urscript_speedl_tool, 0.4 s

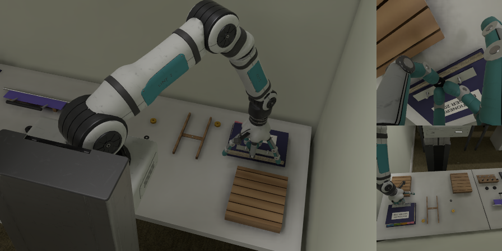R 250 1060 977, -1 100 0, 18 1 98, 14, tips 0 -15 132, 93 -30 143, 8 12 132, -9 12 132, -94 -30 143. Base. Camera 1135, 2 69 72, 100 -2 0

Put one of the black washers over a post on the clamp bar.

speedl(in_tool([-0.133, 0.079, 0.020, 0.00, 0.00, 0.16]), a=5)
rq_move(239)
set_thumb([0.000, 0.000, 0.000])
set_index([0.000, 0.000, 0.000])
set_middle([0.000, 0.000, 0.000])
set_ring([0.000, 0.000, 0.000])
set_little([0.000, 0.000, 0.000])
set_base([0.000, 0.000, 0.000])
